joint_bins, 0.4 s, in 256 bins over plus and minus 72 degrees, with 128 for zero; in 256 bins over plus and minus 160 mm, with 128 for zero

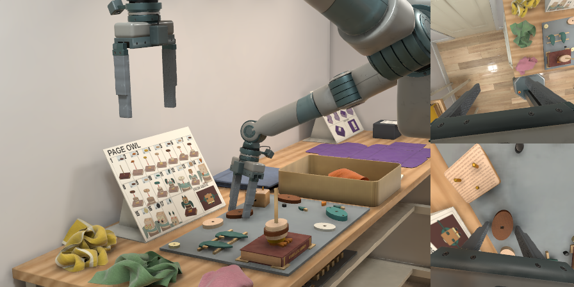R joints 64 25 -88 36 96 -57 -58, 768 -299 27, 10 22 -97, -90 44 0, 74. L joints -28 126 26 109 118 -74 32, 519 430 483, 0 0 -100, 0 -100 0, 128. Torso joints 883. Base. Camera -331 1461 680, 55 -81 -20, -83 -55 -3

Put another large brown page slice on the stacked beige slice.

128 127 128 127 128 127 127 93 128 128 128 128 128 128 128 255 128 128 128 128
